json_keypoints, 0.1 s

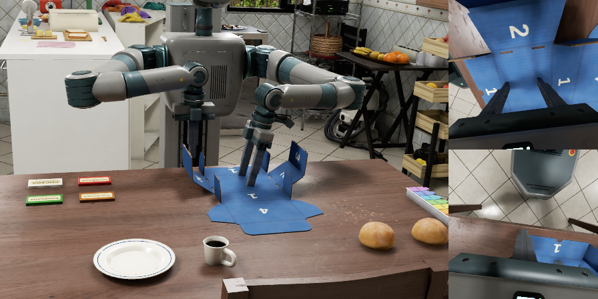R 427 -123 48, 1 0 -100, 3 100 0, 0. L 578 14 17, 0 -21 -98, 100 -2 0, 76. Base. Camera 2174 -563 672, -90 28 -32, 28 96 5
{"right": {"points": [426.2, -123.5, 168.1, 427.1, -133.2, 48.1, 427.7, -113.2, 48.1]}, "left": {"points": [578.0, 38.7, 134.2, 625.6, 13.0, 16.8, 529.7, 14.8, 16.7]}, "base": [0.0, 0.0, 0.000]}

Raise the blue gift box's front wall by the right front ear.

{"right": {"points": [433.8, -102.6, 161.3, 433.8, -112.4, 41.3, 434.3, -92.4, 41.4]}, "left": {"points": [577.7, 39.0, 117.5, 625.2, 13.0, 0.2, 529.2, 15.0, 0.2]}, "base": [-0.1, 0.1, 0.000]}
